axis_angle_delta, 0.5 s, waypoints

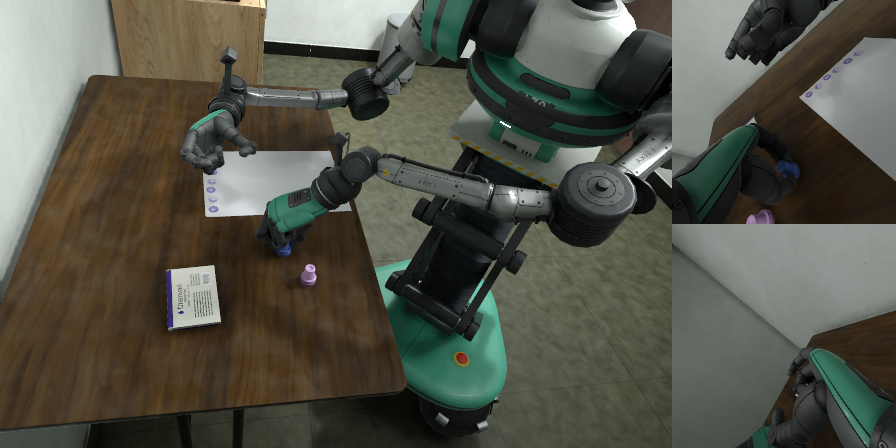R 510 -355 167, 32 95 -4, 95 -32 -1, 32, tips 16 15 108, 16 79 109, 6 44 74, -10 40 66, -22 39 59. L 475 -249 28, -1 0 -100, -67 74 1, 18, tips 15 -30 124, 23 -62 125, 6 -64 125, -10 -43 56, -22 -41 51. Camera 965 86 655, -65 -32 -69, -57 81 16

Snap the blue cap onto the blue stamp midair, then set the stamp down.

right gripper: 3.2; thumb: 0.0 0.0 0.0; index: 0.1 -0.1 0.0; middle: 0.0 0.0 0.0; ring: 0.0 0.0 0.0; little: 0.0 0.0 0.0
left position: 0.0 0.0 2.1; gripper: 2.8; thumb: 0.0 0.4 0.0; index: 0.0 -0.5 0.0; middle: 0.0 -0.3 0.0; ring: 0.0 0.3 0.5; little: 0.1 0.3 0.4
